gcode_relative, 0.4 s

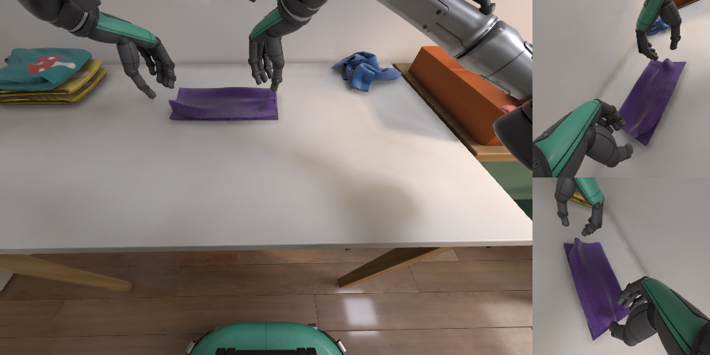R 666 -3 874, -3 -2 -100, 80 60 -3, 33, tips 15 23 124, 21 70 125, 4 71 125, -13 71 122, -27 73 109. L 646 230 872, 0 -1 -100, -87 50 -1, 32, tips 15 -23 125, 21 -70 125, 4 -71 125, -12 -71 122, -28 -72 109. Base. Head 0 32. Camera 246 0 1085, 59 0 -81, 0 -100 0

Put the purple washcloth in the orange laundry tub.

T1 G91 G1 X4.0 Y20.0 Z18.1 A0.6 B-1.4 C9.1 S32.7
T2 G91 G1 X-6.6 Y21.4 Z18.3 A-1.8 B-3.1 C-1.5 S32.1
